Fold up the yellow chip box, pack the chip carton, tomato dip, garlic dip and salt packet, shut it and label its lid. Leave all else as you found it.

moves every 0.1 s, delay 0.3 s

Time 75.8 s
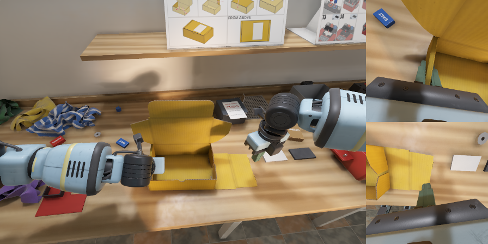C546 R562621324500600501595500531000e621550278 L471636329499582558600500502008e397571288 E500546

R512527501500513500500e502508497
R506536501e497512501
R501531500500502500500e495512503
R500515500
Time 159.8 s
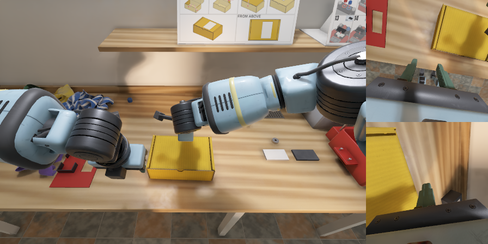C546 R505613356502578562503438578000e565534301 L464604305501597526600500496049e387542286 E500546

R550493510517499500500e553521487
R551494510516499500500e554525482
R551492510517499500500e553527477
R551493509517499500500
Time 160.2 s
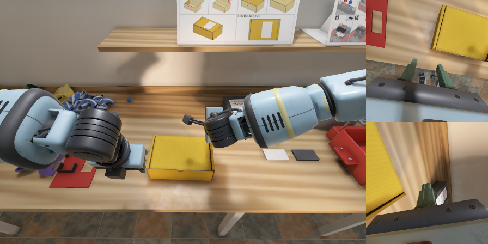C546 R527609359501561580502420561000e585533298 L464604305501597526600500496049e387542286 E500546

R551493509517499499500e543521472
R551492509517498499500e540523469
R549493508516499500500e533519471
R530496504510499500500
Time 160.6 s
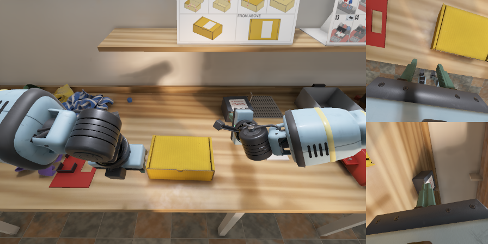C546 R549606363500539592501408539000e607544288 L464604305501597526600500496049e387542286 E500546

R509499501504499500500
R500500501
hold
hold
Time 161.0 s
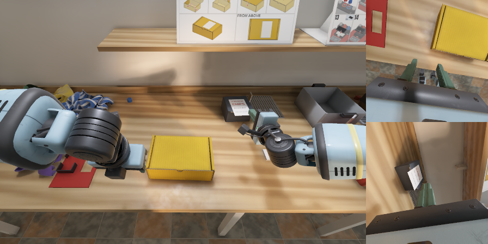C546 R565603366498521598500402521000e621550277 L464604305501597526600500496049e387542286 E500546

hold
R500513501502500500534
R500525503504500500500
R500530503505500500500e488522507
